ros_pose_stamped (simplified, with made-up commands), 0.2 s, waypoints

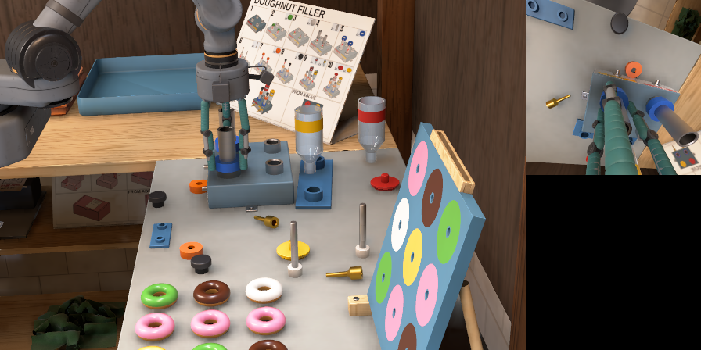R 501 110 82, 0 0 -100, -85 53 0, 56. Camera 553 -1496 764, 1 91 -41, 100 -3 -4
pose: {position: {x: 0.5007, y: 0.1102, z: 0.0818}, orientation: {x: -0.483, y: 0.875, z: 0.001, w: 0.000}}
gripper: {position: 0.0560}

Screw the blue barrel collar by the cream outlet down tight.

pose: {position: {x: 0.5008, y: 0.1092, z: 0.0817}, orientation: {x: -0.311, y: 0.950, z: 0.001, w: 0.000}}
gripper: {position: 0.0512}
